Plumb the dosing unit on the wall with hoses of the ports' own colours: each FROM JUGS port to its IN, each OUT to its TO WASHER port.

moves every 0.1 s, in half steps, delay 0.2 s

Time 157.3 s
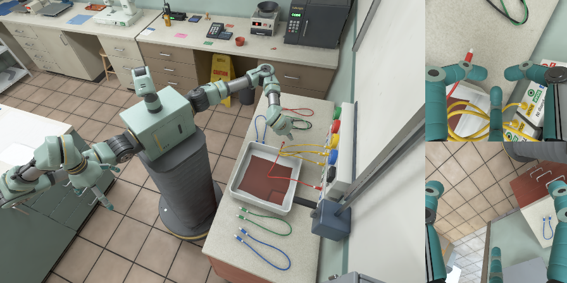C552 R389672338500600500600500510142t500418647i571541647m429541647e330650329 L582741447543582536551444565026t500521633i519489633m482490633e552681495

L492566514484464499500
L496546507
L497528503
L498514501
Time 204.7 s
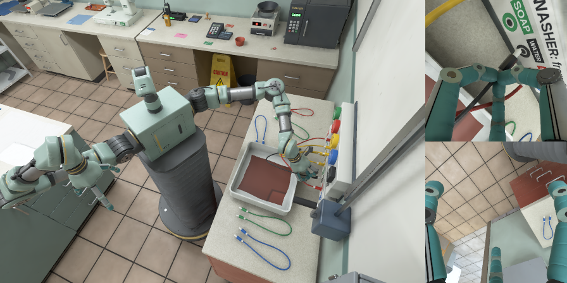C552 R389672338500600500600500510142t500418647i571541647m429541647e330650329 L599755385555580477574440468002t500510631i508500635m492500635e558680463

L502496501505522512500
hold
L499496502
hold
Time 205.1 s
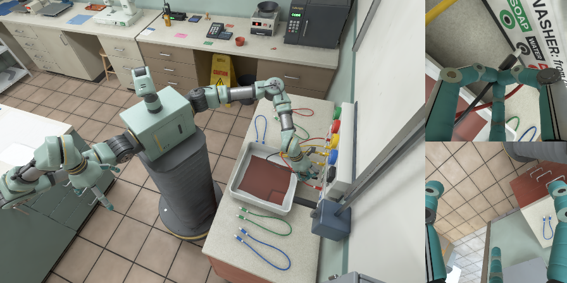C552 R389672338500600500600500510142t500418647i571541647m429541647e330650329 L599756385549583474573445461002t500510631i508500635m492500635e558679465

hold
hold
L502496501
L504496499
L507496496
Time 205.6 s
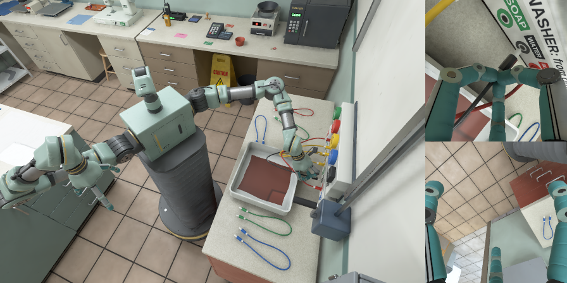C552 R389672338500600500600500510142t500418647i571541647m429541647e330650329 L599756385546584473573446458002t500510631i508500635m492500635e558679465

L510498495
L512498495
L512498495
L511496497
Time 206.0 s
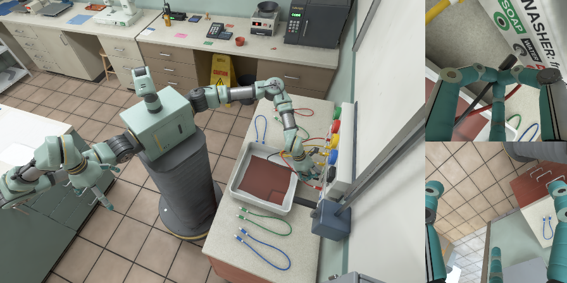C552 R389672338500600500600500510142t500418647i571541647m429541647e330650329 L601755384546584473573446458002t500510631i508500635m492500635e558679464

L509496496i483506487
hold
hold
hold
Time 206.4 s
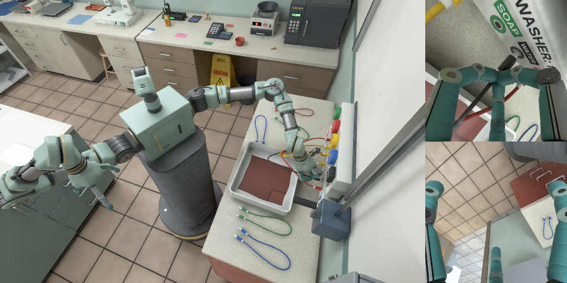C552 R389672338500600500600500510142t500418647i571541647m429541647e330650329 L602755384546584473573446458001t500509631i508499635m492500635e558679463

hold
L512500501495500490500
L516500501491500481500
L521500500488500471500
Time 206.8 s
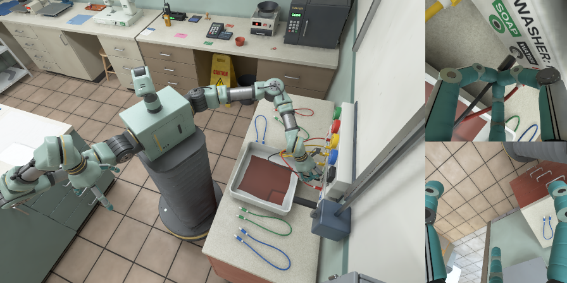C552 R389672338500600500600500510142t500418647i571541647m429541647e330650329 L602755383546584473573446458001t500509631i508499635m492499635e558679463

L520498495488500469500
L522496496489500472500
L526494495492500479500
L531494494
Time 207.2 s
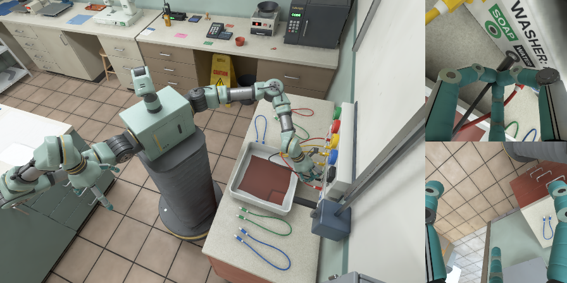C552 R389672338500600500600500510142t500418647i571541647m429541647e330650329 L604756383557576468565435461001t500509631i508498635m492498635e558682465

L535496494
L533496493
hold
Lt500497498
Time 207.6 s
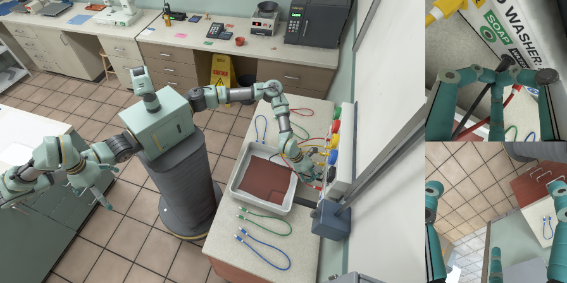C552 R388672338501600500600499510142t500418647i571541647m429541647e330650329 L605755382561572466561430462001t500507630i508496635m491497635e558684465

hold
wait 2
L516496501
L508496502
L499498504
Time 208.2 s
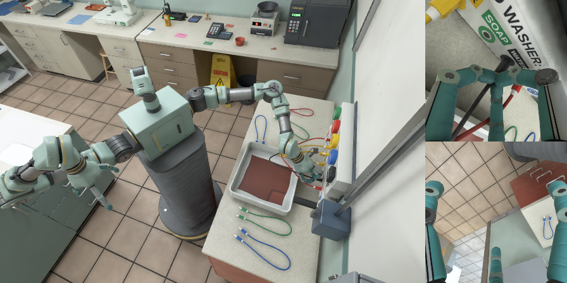C552 R388672338501600500600499510142t500418647i571541647m429541647e330649329 L606755382561572466561430462001t500507630i508496635m491496635e558684465

L493498504
L493496504
hold
hold
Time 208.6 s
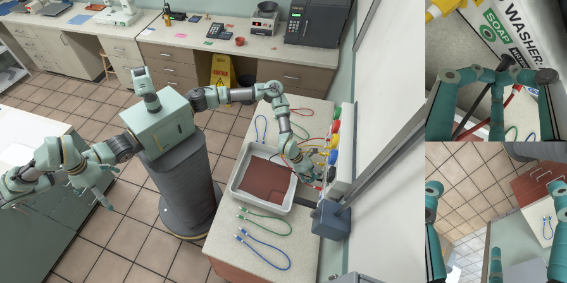C552 R389672337500600500600500510142t500418647i571541647m429541647e330650329 L605756382562571466560430462001t500508630i508497635m492498635e559684466

hold
L499496502
L499496502
hold
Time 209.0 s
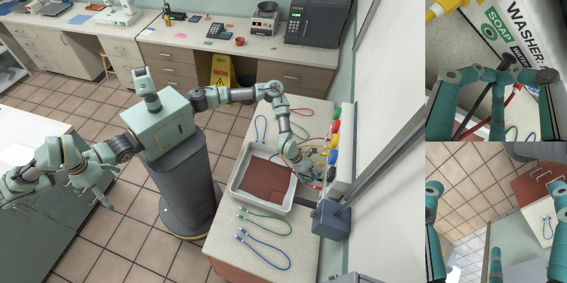C552 R389672338500600500600500510142t500418647i571541647m429541647e330650329 L605756383562571466560430462001t500509631i508499635m492499635e559684466

hold
L495498503
L493498504
hold
L493496504t500495496
hold
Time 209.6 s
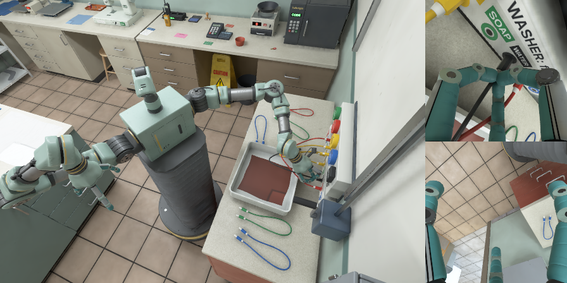C552 R389672338500600500600500510142t500418647i571541647m429541647e330650329 L604756383562571466560429463001t500509631i508499635m492499635e558684466

hold
Li482506487
hold
L498496501m518506487
Lt500494496
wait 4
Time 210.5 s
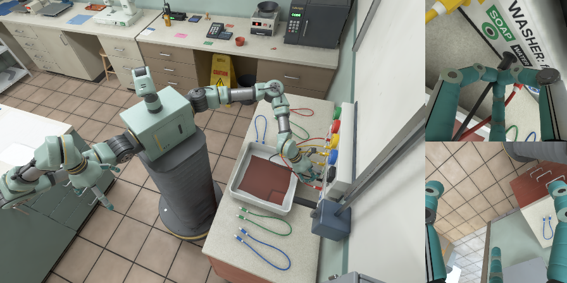C552 R389672338500600500600500510142t500418647i571541647m429541647e330650329 L604756383562571466560429463001t500510632i508500636m492500635e558684467

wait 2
Li483506487m517506487
Lt500499498i490502491m510502491
Lt500506500i502495495m498495495
L497498503t500511502i510491497m490491497
Lt500510502i510490498m489490498
Li509492500m490490500
Li504497501m493492501
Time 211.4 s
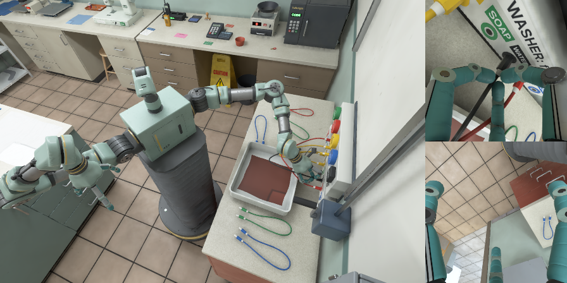C552 R389672338500600500600500510142t500418647i571541647m429541647e330650329 L604756383562571466560429463014t500517633i513494632m488496631e558684466

L498498501i501499500m495493501
hold
L498498499
L500496500m498498501
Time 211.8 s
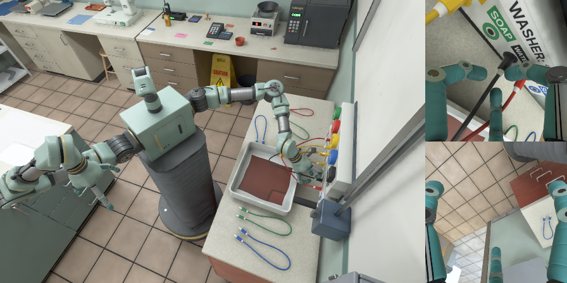C552 R389672338500600500600500510142t500418647i571541647m429541647e330650329 L604756383562571466560429463028t500521633i519489633m480488632e558684467

Lm499498501
Lm500499502
L498494501
L495490503m501500501
L490480507m501501501
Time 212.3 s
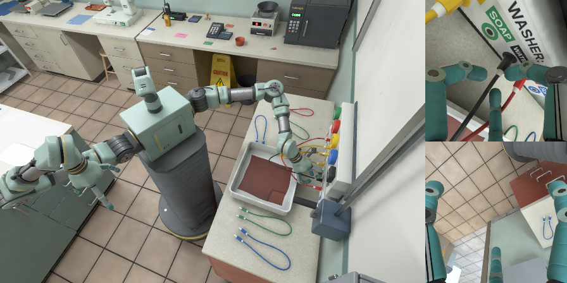C552 R389672338500600500600500510142t500418647i571541647m429541647e330650329 L604755383562571466560429463029t500521633i518489632m480487633e558684467

L483470509m501501500
L473458515m500501500
L465448519m500501500
L456436523
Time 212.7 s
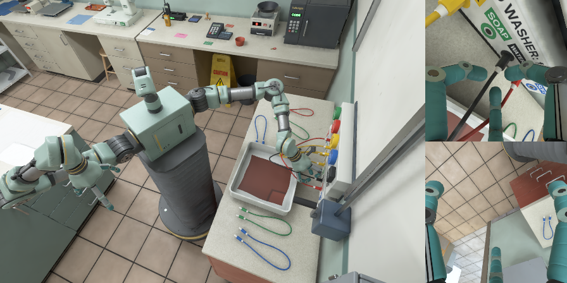C552 R389672338500600500600500510142t500418647i571541647m429541647e330650329 L603753383562571466560429463027t500521633i518489632m481488633e558683468

L447432526m501501499
L428438533
L414452537
L412472539
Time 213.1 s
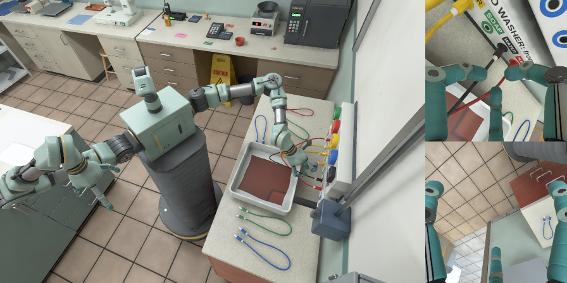C552 R389672338500600500600500510142t500418647i571541647m429541647e330650329 L596743387562571466560429463027t500521633i518489632m482489633e558680473

L421486533
L448494522
hold
hold
